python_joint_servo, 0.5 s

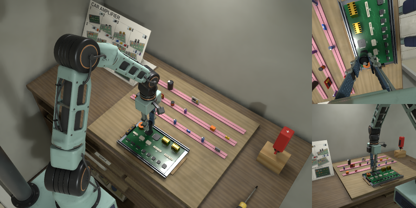R joints -28 29 -25 117 20 38 79, 455 55 98, 0 0 -100, -100 -2 0, 28. Torso joints 381. Base. Camera -132 -469 1170, 49 41 -77, 63 -77 0
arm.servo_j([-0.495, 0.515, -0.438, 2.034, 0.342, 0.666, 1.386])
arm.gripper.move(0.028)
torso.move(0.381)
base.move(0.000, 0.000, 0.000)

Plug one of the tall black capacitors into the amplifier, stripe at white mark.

arm.servo_j([-0.489, 0.530, -0.428, 2.042, 0.365, 0.642, 1.395])
arm.gripper.move(0.018)
